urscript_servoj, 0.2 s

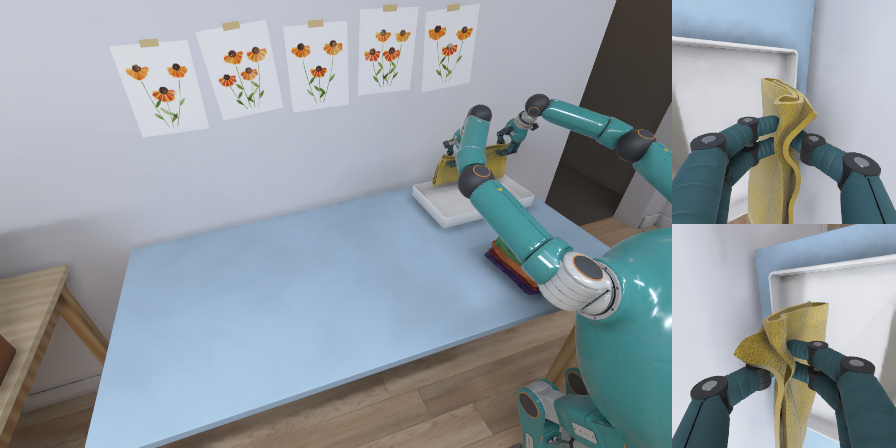R joints 135 40 -78 49 83 -80 -141, 763 -93 207, 49 1 -87, -87 0 -49, 0, tips 0 -7 141, 12 10 145, -12 10 144. L joints 134 44 -78 52 -97 80 39, 761 121 206, 49 0 -87, 87 0 49, 5, tips 0 11 143, 12 -11 144, -12 -11 144. Torso joints 319. Base. Camera -281 848 843, 77 -19 -60, -29 -96 -6
servoj([2.3574, 0.6923, -1.3586, 0.8501, 1.4429, -1.3956, -2.4562]) # right
rq_move(255) # right
set_thumb([0.000, -0.007, 0.141]) # right
set_index([0.012, 0.010, 0.145]) # right
set_middle([-0.012, 0.010, 0.144]) # right
servoj([2.3417, 0.7627, -1.3549, 0.9111, -1.6997, 1.4004, 0.6799]) # left
rq_move(245) # left
set_thumb([0.000, 0.011, 0.143]) # left
set_index([0.012, -0.011, 0.144]) # left
set_middle([-0.012, -0.011, 0.144]) # left
set_torso([0.319])
set_base([0.000, 0.000, 0.0000])

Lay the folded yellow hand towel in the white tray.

servoj([2.3227, 0.6732, -1.3634, 0.8250, 1.4071, -1.3298, -2.4596]) # right
set_thumb([0.000, 0.015, 0.128]) # right
set_index([0.012, -0.010, 0.134]) # right
set_middle([-0.012, -0.010, 0.134]) # right
servoj([2.3088, 0.7447, -1.3637, 0.8873, -1.7324, 1.3313, 0.6781]) # left
rq_move(255) # left
set_thumb([0.000, -0.014, 0.128]) # left
set_index([0.012, 0.010, 0.135]) # left
set_middle([-0.012, 0.009, 0.135]) # left
